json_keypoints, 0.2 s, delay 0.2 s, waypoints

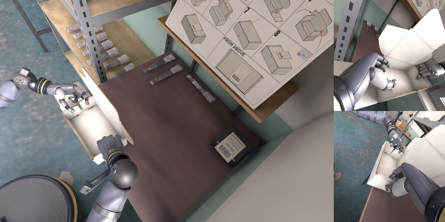R 583 -104 836, 0 15 -99, 9 98 15, 0, tips 14 37 122, 17 55 122, 7 45 63, -10 43 56, -22 42 51. L 584 121 854, 5 -96 -29, -100 -7 5, 29, tips 15 -16 124, 15 -78 126, 6 -44 74, -10 -41 66, -21 -39 60. Base. Camera 582 -327 1528, 37 30 -88, 79 -61 13
{"right": {"points": [583.5, -121.5, 954.6, 582.5, -113.5, 834.5, 584.4, -93.9, 837.5], "thumb": [13.8, 37.4, 122.5], "index": [16.8, 55.2, 122.4], "middle": [6.8, 45.0, 62.9], "ring": [-10.0, 43.0, 55.9], "little": [-21.8, 42.0, 51.0]}, "left": {"points": [578.1, 236.0, 888.3, 559.3, 119.5, 855.1, 608.5, 122.8, 852.6], "thumb": [15.4, -16.4, 124.1], "index": [14.9, -77.9, 125.6], "middle": [6.2, -43.5, 74.3], "ring": [-9.7, -40.6, 66.2], "little": [-21.2, -39.2, 59.8]}, "base": [0.0, 0.0, 0.000]}

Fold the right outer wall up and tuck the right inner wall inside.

{"right": {"points": [583.8, -90.0, 944.1, 583.0, -113.3, 826.0, 584.9, -93.5, 823.7], "thumb": [19.8, 65.8, 108.3], "index": [21.7, 28.7, 106.9], "middle": [6.7, 44.2, 64.6], "ring": [-10.2, 43.2, 56.3], "little": [-21.4, 41.0, 51.4]}, "left": {"points": [579.8, 236.2, 879.8, 558.9, 119.8, 847.4, 609.8, 123.0, 843.5], "thumb": [9.4, -15.3, 124.1], "index": [12.8, -81.2, 125.3], "middle": [5.9, -43.9, 74.5], "ring": [-9.8, -40.4, 65.3], "little": [-21.4, -39.2, 59.4]}}
